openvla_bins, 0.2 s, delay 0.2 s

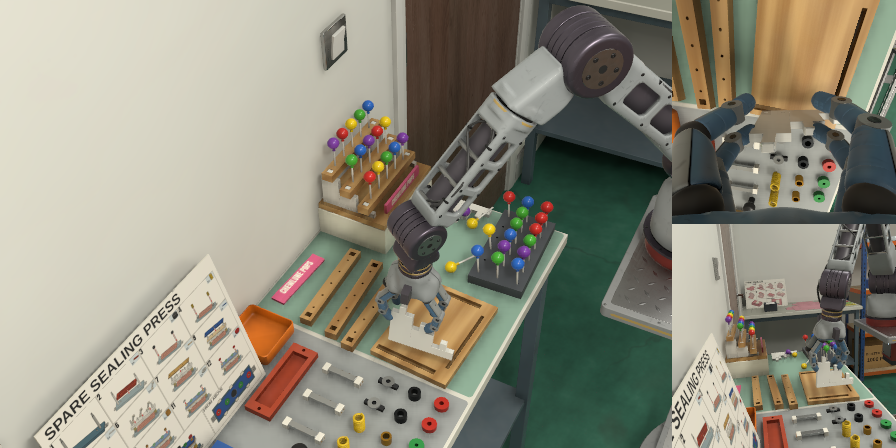R 142 164 1628, 4 62 79, 92 28 -27, 55, tips 18 -36 147, 18 35 147, -18 37 146, -18 -37 147. Base. Camera 1350, -7 -73 -68

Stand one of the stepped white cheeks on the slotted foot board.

123 135 135 120 134 135 111 128 128 128 128 128 128 128 127 128 128 128 128 128 128 128
